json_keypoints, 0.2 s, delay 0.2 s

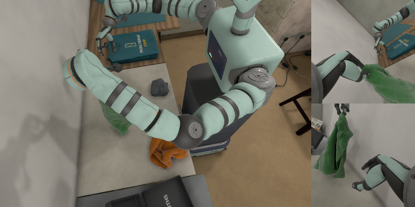R 576 -148 1109, -5 50 -86, 85 47 23, 29, tips 12 11 105, 13 68 106, 5 36 62. L 597 71 1238, 12 -33 -94, -32 88 -35, 0, tips 13 -32 103, 14 -45 104, 6 -38 53. Base. Camera 426 501 1648, -4 -51 -86, -98 17 -5
{"right": {"points": [582.0, -208.5, 1213.0, 555.4, -159.9, 1103.8, 597.2, -136.9, 1114.8], "thumb": [12.4, 10.7, 104.7], "index": [12.6, 68.3, 105.6], "middle": [4.7, 36.2, 62.2]}, "left": {"points": [582.6, 110.3, 1350.9, 593.9, 79.9, 1235.0, 600.2, 62.2, 1241.9], "thumb": [13.3, -32.2, 103.3], "index": [13.9, -44.7, 104.3], "middle": [5.7, -37.5, 52.6]}, "base": [0.0, 0.0, 0.000]}

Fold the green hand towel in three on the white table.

{"right": {"points": [585.3, -245.1, 1246.4, 546.4, -187.8, 1145.3, 590.6, -166.9, 1152.2], "thumb": [12.4, 11.0, 104.6], "index": [12.6, 67.8, 105.5], "middle": [4.7, 36.2, 62.3]}, "left": {"points": [578.5, 92.7, 1397.6, 592.1, 54.4, 1284.2, 598.5, 36.9, 1292.7], "thumb": [13.8, -42.7, 99.4], "index": [15.6, -34.8, 100.3]}, "base": [-0.1, 0.0, 0.000]}
